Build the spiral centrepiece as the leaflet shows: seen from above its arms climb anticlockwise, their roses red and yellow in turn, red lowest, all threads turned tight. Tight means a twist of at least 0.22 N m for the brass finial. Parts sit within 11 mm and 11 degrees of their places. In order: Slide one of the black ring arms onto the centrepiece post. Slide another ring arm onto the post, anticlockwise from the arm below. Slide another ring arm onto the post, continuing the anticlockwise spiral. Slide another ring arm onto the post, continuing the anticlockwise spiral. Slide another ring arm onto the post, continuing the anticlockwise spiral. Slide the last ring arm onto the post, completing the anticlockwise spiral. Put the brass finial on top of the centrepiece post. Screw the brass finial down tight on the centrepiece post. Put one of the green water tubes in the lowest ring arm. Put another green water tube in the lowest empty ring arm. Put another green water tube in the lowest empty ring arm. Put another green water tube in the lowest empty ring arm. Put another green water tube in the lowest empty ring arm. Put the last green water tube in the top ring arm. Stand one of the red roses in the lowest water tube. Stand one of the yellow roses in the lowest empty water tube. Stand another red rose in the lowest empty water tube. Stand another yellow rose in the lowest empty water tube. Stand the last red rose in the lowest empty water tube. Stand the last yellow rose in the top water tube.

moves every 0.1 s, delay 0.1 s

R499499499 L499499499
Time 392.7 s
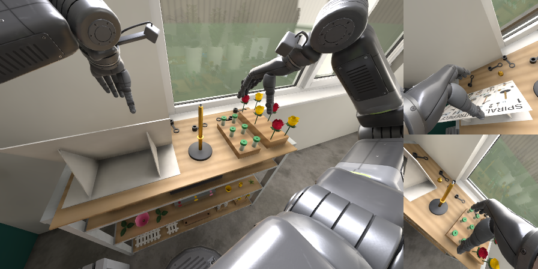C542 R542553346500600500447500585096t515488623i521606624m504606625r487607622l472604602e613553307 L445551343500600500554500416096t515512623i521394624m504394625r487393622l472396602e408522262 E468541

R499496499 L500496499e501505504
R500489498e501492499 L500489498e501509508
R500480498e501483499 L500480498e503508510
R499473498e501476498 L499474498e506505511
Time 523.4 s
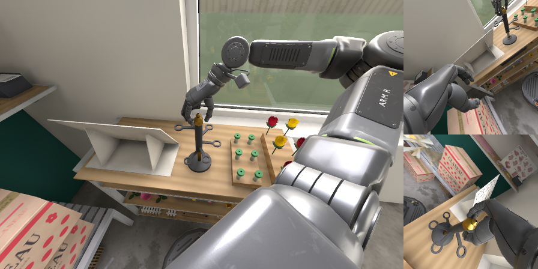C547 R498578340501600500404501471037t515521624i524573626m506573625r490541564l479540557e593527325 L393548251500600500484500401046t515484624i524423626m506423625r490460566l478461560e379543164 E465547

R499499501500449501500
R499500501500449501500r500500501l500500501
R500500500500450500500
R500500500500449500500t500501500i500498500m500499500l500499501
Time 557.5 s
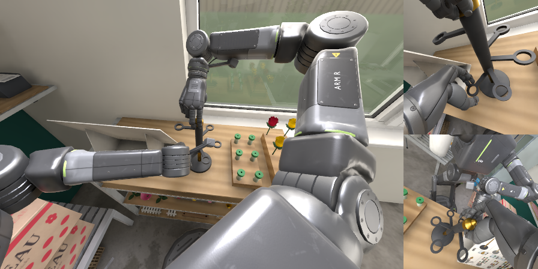C547 R498579339500600500469500405025t513527624i524567625m506567625r490540561l479540555e571522335 L486619324519598509543500410034t515478624i524429626m506428626r490460566l479461559e414555273 E465547

R501499498500558501500
R500499498500557501500r500501497l500500498
R500499497500555500500
R500499497500551500500
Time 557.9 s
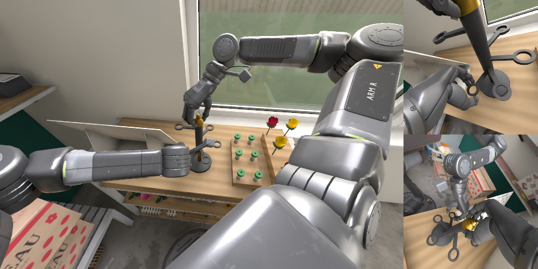C547 R498579339500600500410500456025t514527624i524567625m506567625r491540558l479540553e590526326 L486619324519598509543500410034t515478624i524429626m506428626r490460566l479461559e413555273 E465547

R499499497501546500500r499501499l500501499
R499499497501540500500e507480481
R499498498500530501500
R499498498500516501500t505519495r500502499l500501499
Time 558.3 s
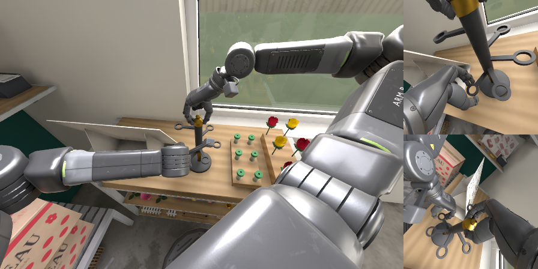C547 R497579339500600500402500519025t514527624i524567625m506566625r490541557l479541552e596522318 L485619324519598509543500410034t515478624i524429626m506428626r490460566l479461559e413555273 E465547

hold
hold
R499499498t504515496i498491498m500493497
Rt502506499i499497499m500497499
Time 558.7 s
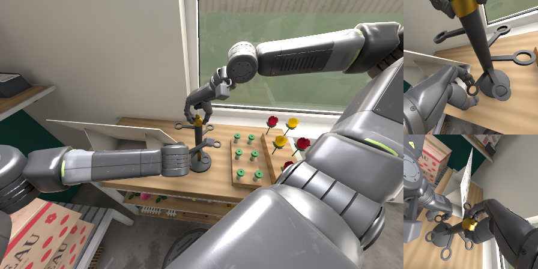C547 R497578339499600500406500533025t514527624i524567625m506566625r490543556l478542551e596518316 L485619324519598509543500410034t515478624i524429626m506428626r490460566l479461559e413555272 E465547

R499499498500499499500t500499500i500501500m500501500r500499500
Rt500499500i500501500m500501500
R500499498500498500500t500498500i500502500m500502500
R500499498500496500500t500498500i500502500m500502500
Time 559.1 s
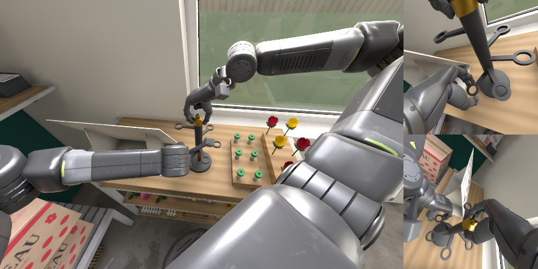C547 R497578339500600500405500532028t513525624i524569625m506568625r490542556l478542551e595518316 L486619324519598509543500410034t515478624i524429626m506428626r490460566l479461559e413555273 E465547

R500499499500487500500t500496500i500504500m500504500
R500499499500476500500m500504500
R500499499500464500500i500501500e497525517
R500499500500456500500t501499500m500501500r500500503l500498503
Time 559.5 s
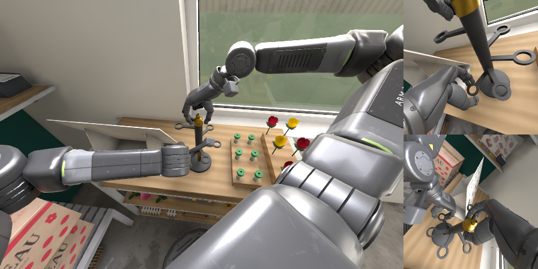C547 R498578339500600500400500508036t513522624i524573625m506573625r490542556l478542551e596522319 L486619324519598509543500410035t515478624i524429626m506428626r490460566l479461559e413555273 E465547

R499499500500452500500r500499503
R499499499500450500500i500501500r500499507l501498506
R499498498500449501500l500500504
R499498499500449501500m501500500l500500503
